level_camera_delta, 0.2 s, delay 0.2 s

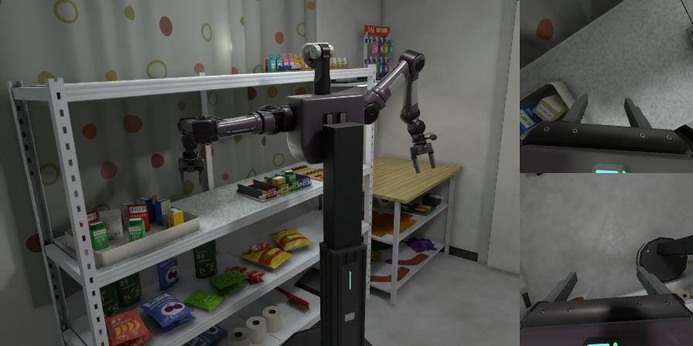R 801 506 1863, 19 95 -23, -85 4 -53, 110. L -341 489 1729, -9 97 21, 98 5 17, 67. Base. Camera 633, -1 26 97, 100 5 0

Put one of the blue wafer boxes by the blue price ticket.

R500500500500500500500 L461500448501465497500 B500500500
